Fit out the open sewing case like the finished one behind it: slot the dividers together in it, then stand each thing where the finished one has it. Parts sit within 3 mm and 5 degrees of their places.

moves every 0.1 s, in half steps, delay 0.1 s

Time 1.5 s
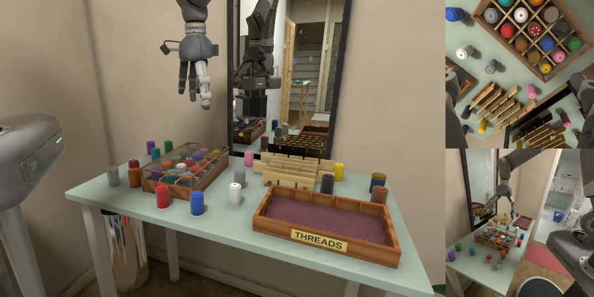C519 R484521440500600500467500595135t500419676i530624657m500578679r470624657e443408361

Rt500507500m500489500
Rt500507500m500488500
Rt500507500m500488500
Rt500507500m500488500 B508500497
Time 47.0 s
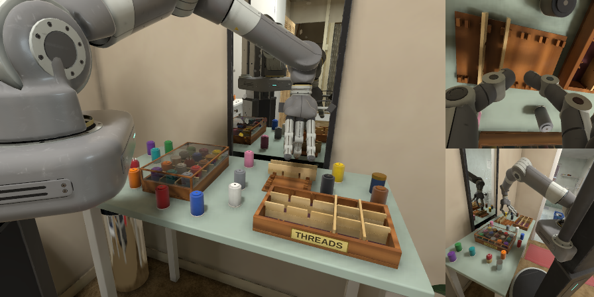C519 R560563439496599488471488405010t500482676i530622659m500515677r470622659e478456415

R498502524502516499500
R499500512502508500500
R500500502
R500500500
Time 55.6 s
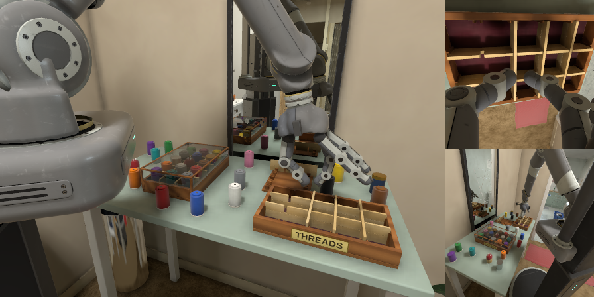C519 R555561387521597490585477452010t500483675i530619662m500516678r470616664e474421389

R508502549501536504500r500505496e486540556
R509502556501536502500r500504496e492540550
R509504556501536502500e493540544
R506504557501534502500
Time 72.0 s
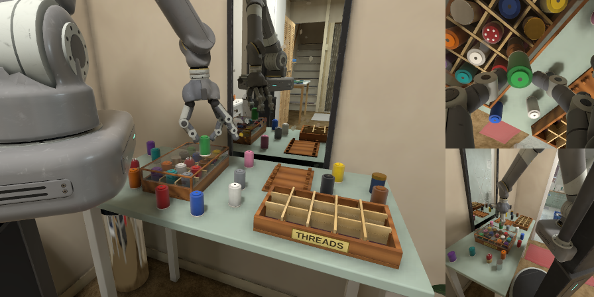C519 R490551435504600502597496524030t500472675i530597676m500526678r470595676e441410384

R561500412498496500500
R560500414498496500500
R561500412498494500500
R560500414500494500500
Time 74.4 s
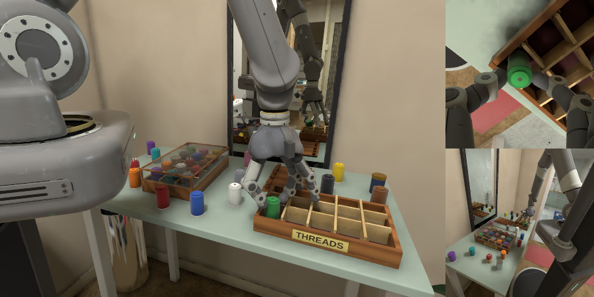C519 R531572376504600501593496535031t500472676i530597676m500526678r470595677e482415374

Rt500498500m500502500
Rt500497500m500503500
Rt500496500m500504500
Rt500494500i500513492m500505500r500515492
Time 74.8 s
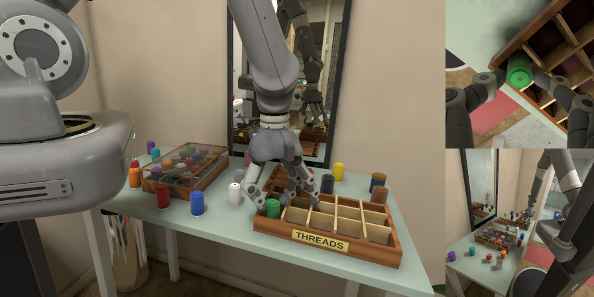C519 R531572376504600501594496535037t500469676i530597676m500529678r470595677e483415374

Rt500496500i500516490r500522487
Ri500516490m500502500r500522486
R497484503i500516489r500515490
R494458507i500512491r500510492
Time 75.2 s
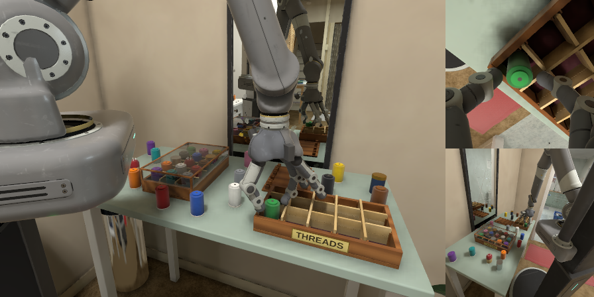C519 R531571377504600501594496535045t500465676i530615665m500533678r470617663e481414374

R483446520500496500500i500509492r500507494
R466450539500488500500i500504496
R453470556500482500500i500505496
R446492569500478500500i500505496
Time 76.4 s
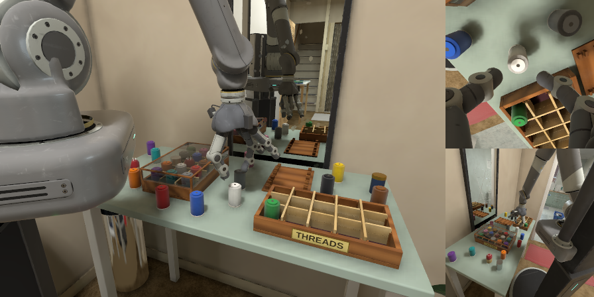C519 R510563402503600503581496558045t500465676i530623658m500533678r470625657e462409377

hold
R500516500e502510515
R499540498e520522528
R500550498e535526527
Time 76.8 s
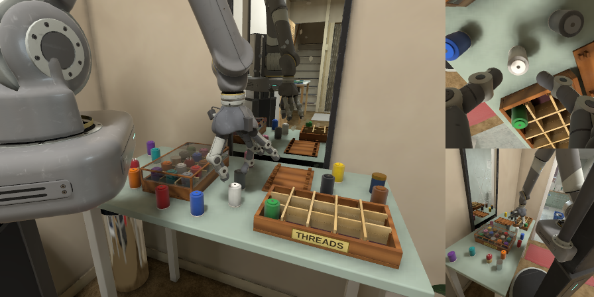C519 R510567402503600502581496558045t500465676i530623658m500533678r470625657e464411381

R500544498t500501500m500499500e534522521
R500530498t500505500m500495500e524516512
R500514500e513508505
R500504500t500505500m500495500e504502501
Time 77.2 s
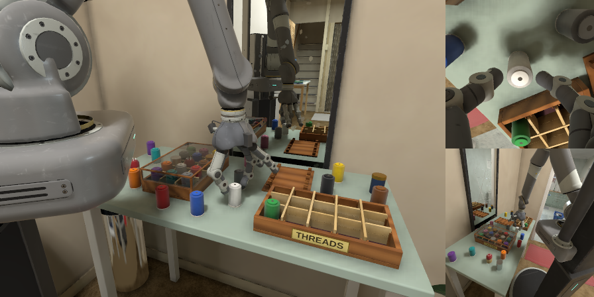C519 R510574402503600502581496558038t500468676i530623658m500530678r470625657e470415384

Rt500505500m500495500e500500498
Rt500501500m500498500
Rt500507498i500499500m500488496r500497503
Rt500514495i500496503m500477491r500493506
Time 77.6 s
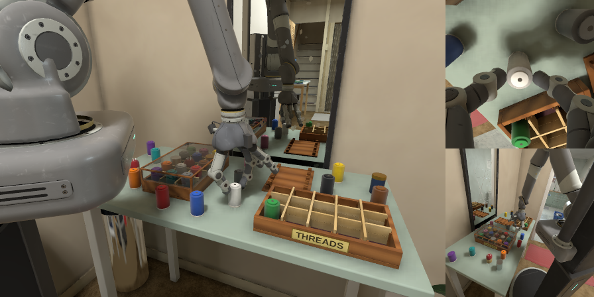C519 R510574402503600503581496558033t500470676i530623659m500527678r470624657e470415384

R500480500t500517494i500492506m500474490r500493506
R502448499t500516495i500493506m500477492r500492506
R516424492t500516495i500495504m500477492r500492506
R538414480i500497502r500492506
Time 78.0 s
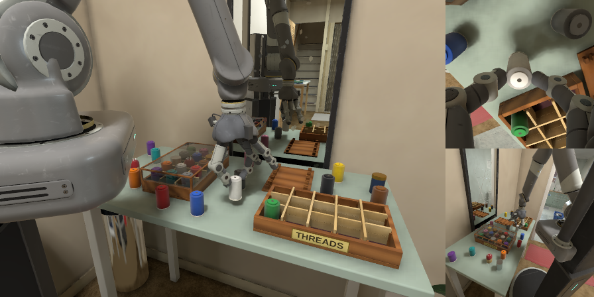C519 R511564401504600503581495558030t500472675i530611668m500525677r470615664e463410378

R562428472498504500500t500515495r500492505
R583454463498512500500m500477492r500492505
R595480456500516500500i500498501m500478492r500492505
R600496453500514500500t500514496i500497502r500492505
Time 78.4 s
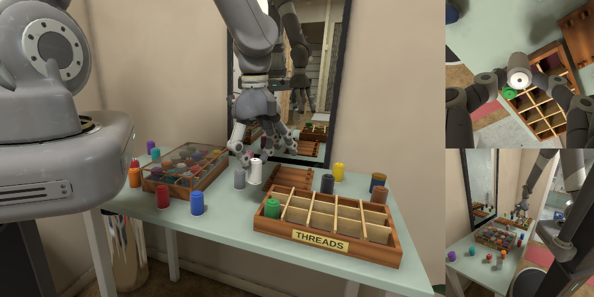C519 R528553394504600503585495552030t500472675i530608670m500525677r470606671e466408372

R600502453500512500500i500496502r500492505
R598504454500512500500
R598504454500512500500
R600504455498512500500i500496502m500479493e559534510
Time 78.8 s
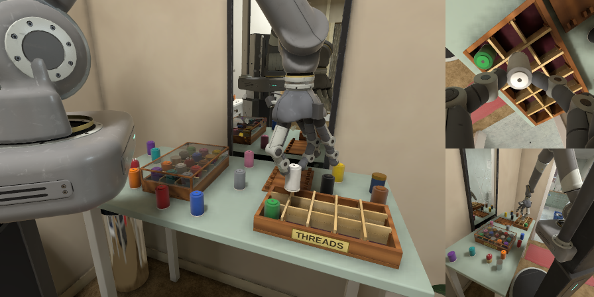C519 R552554382503600502590497543030t500472675i530604672m500525677r470598675e480414373

R597504456499512498500i500495503e558536508
R593504457500510498500t500513496i500495503m500480493e558536500
R577504461500508498500i500496502
R556502473500506498500i500498500
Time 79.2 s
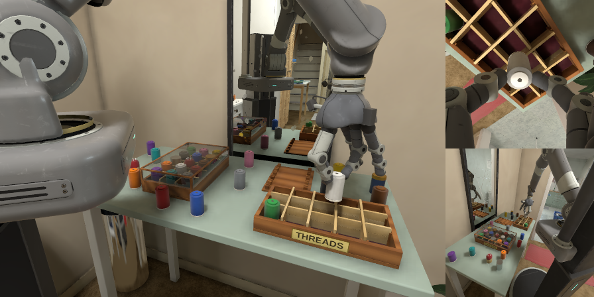C519 R570555374503600501593497537030t500472675i530599675m500525677r470598675e492422374

R532500487500504498500
R512500495i500498500m500481493
Ri500497501
hold
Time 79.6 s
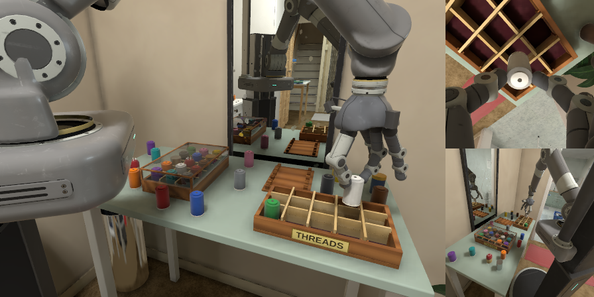C519 R574555372504600502593496535030t500472675i530597675m500525677r470598675e495423373

hold
R500512502
R500534502
R500554500500500502500
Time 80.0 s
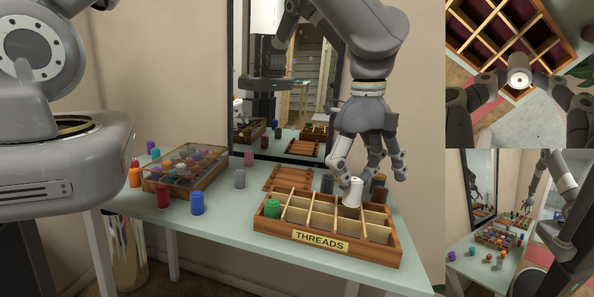C519 R574559372504600502593496535030t500472675i530595676m500525677r470598675e496425374

R500566500
R500558502
R500540498t500512496m500481494
R500524500t500506499m500491498
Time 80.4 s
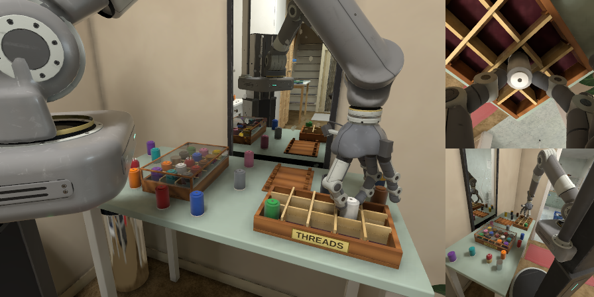C519 R574571372503600501593497535030t500472675i530595676m500525678r470598676e502431375

R500512500t500499500m500500501
Rt500498500m500501500
Rt500497500m500503500
Rt500497500m500504499
Rt500495500i500510495m500505500r500509495
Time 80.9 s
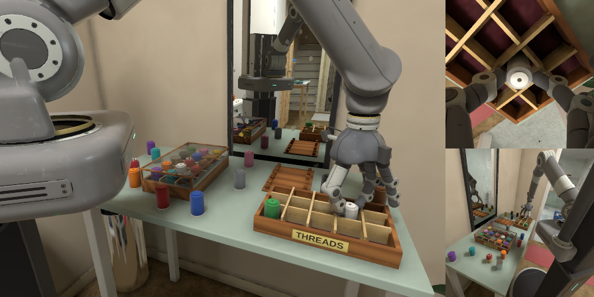C519 R574572372503600501593497536036t500469676i530595676m500528678r470598676e503432375

Ri500516491r500515491
R500496500t500497500i500517491m500503500r500519487
R501474502i500516490r500517487
R502448507i500513491m500501500r500512491
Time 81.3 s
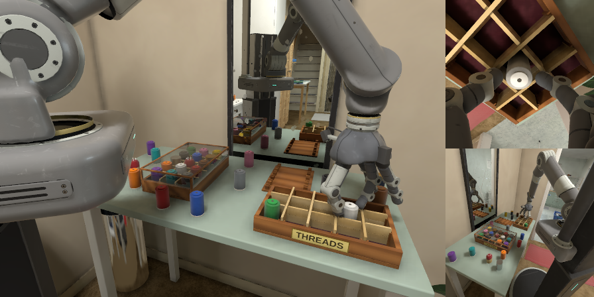C519 R574570373503600501593497536044t500465676i530613666m500532678r470615664e502431375

R511438531500502500500i500511491r500508493
R520446561r500505496
R529472583498504500500e489520543
R533496593i500502498r500504496e502538552
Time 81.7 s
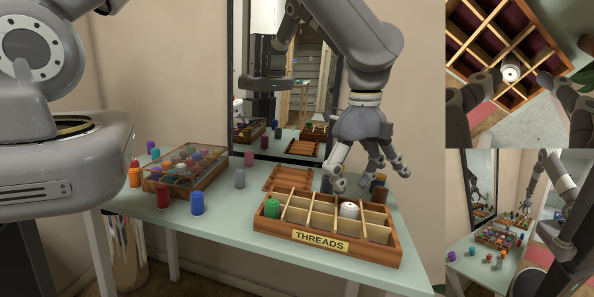C519 R577559382504600501594496534044t500465676i530623658m500533678r470622660e498430380

R532508596500504500500r500503497e509546548
R534508595e511548540
R534506595500502498500r500504497e511550538
R532504594500504498500e512552534
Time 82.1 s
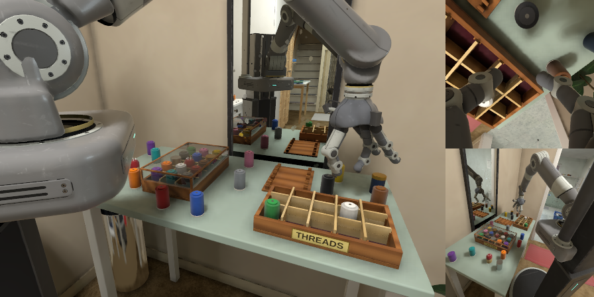C519 R585561403503600500595497532044t500465676i530624657m500533678r470622660e500441390

R532506596502504499500r500503497e515558532
R534506595502504499500r500501499
R533506591
R530506586502502499500
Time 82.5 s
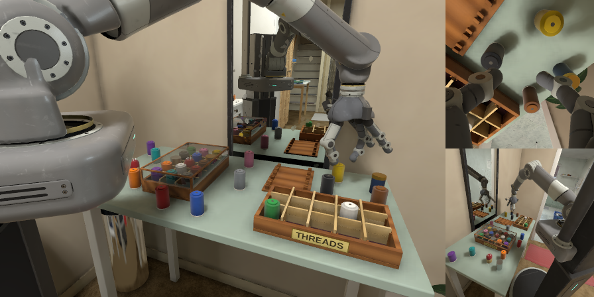C519 R592562424504600500596496529044t500465676i530624657m500533678r470625656e504455396

R524504568502502499500
R518502546
R509500521502502499500
R502500507
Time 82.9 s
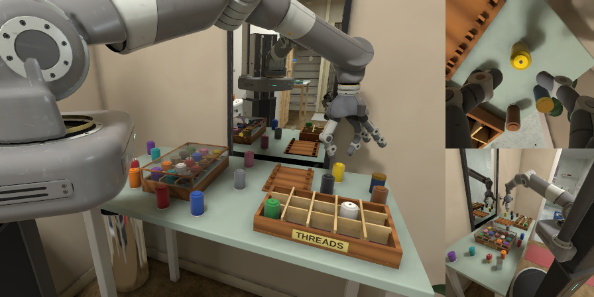C519 R597563437504600501596496527044t500465676i530624657m500533678r470625656e508466398

hold
hold
R500524500
R499548498
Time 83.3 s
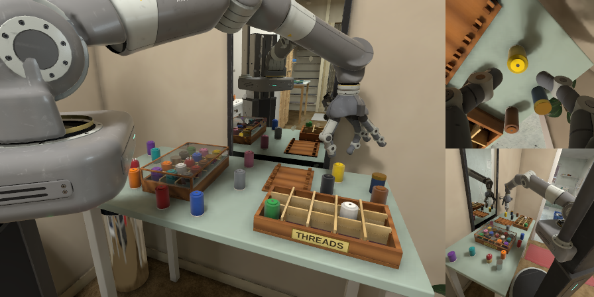C519 R597563437504600502596495527044t500465676i530624657m500533678r470625656e508466398

R499554498
R500540498t500504500m500496500
R500522500t500505500m500495500
R500510500
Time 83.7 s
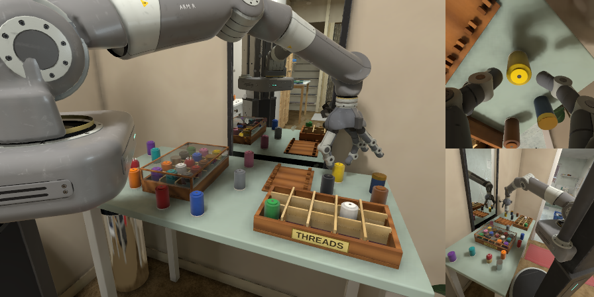C519 R597574437504600501596496527040t500467676i530624657m500530678r470625656e509471398

Rt500505500m500495500
Rt500505500m500496500
Rt500506499i500499502m500491498r500498502
Rt500514495i500495504m500478492r500493506
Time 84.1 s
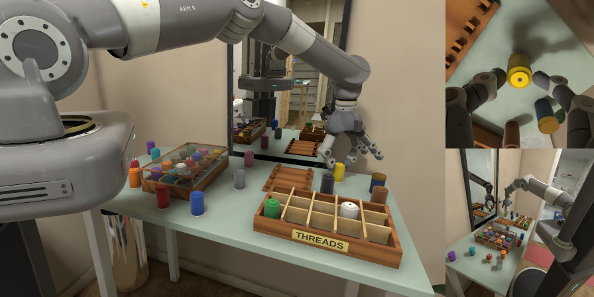C519 R597574437504600502596495527033t500471676i530624657m500527678r470625657e509471398

R500496500t500518493i500493506m500471488
R499470498t500516494i500492506m500475490r500493506
R493442496i500492506m500476491r500492506
R480422489t500515496i500492506m500477492r500492506
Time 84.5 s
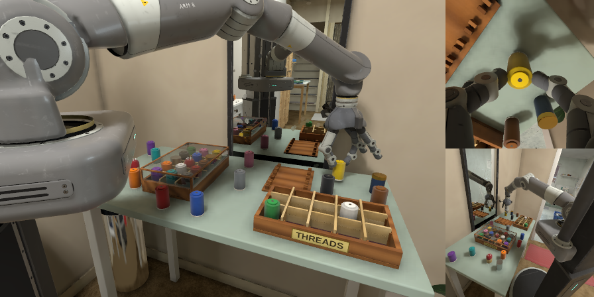C519 R596568437505600502596495527030t500472675i530616664m500525677r470617664e507466398

R465418477t500514496i500492505r500492506
R446434462498498501500i500492505m500478492r500492505e444408501
R428458451498496501500i500492505m500479493r500492505
R416482446500494502500t500513496i500492505
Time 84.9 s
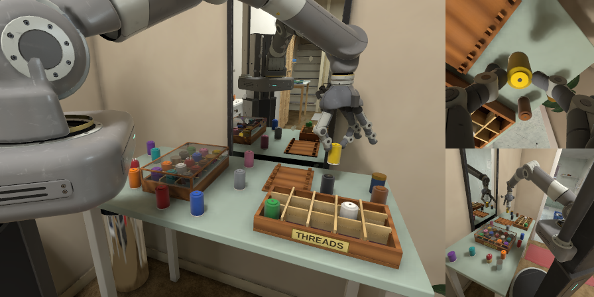C519 R585554429505600502596495528030t500472675i530607670m500525677r470607671e496446397

R415496442500494502500i500492505m500480493r500494503
R413502442498496501500t500512496i500491504r500495503
R413504445498496501500i500493503r500495503
R414506446i500495502m500481494r500495502
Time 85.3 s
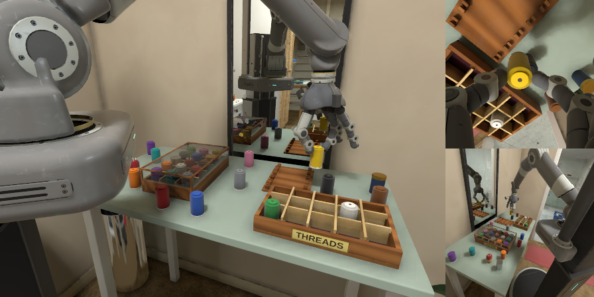C519 R566554417505600502595495532030t500472675i530596675m500526678r470601674e484429392

R417506443500496502500r500498501e452450476
R419504445
R424504450498496500500r500497501
R440502460r500498501
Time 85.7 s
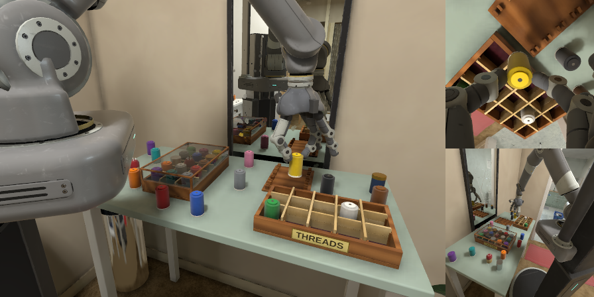C519 R546555404505600502594494535030t500472675i530595676m500526678r470597676e474418386

R459502473500498502500
R481502487r500498500
hold
hold
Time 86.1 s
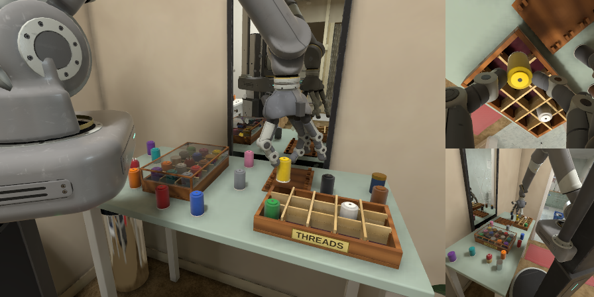C519 R542555402505600502593495535030t500472675i530595676m500526678r470594676e472415383

hold
hold
R500522500
R500546500
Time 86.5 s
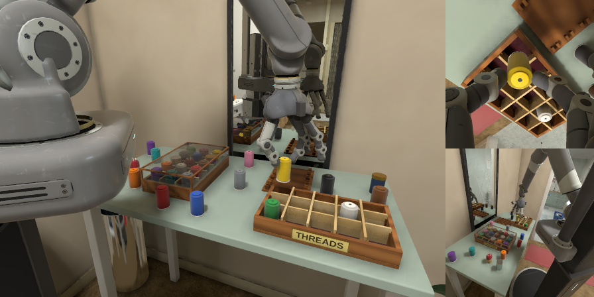C519 R542557402504600502593495535030t500472675i530595676m500526678r470594676e473416384

R500560500
R500562500500500500500
R499550498
R498534500t500509498m500486496
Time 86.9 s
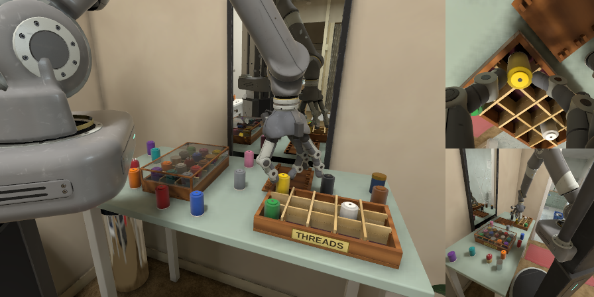C519 R542570402504600502593496535030t500472675i530595676m500526678r470594676e480423388

R500518500t500503499m500495499
R500508500t500499500m500501500
Rt500498500m500502500
Rt500497500m500503500
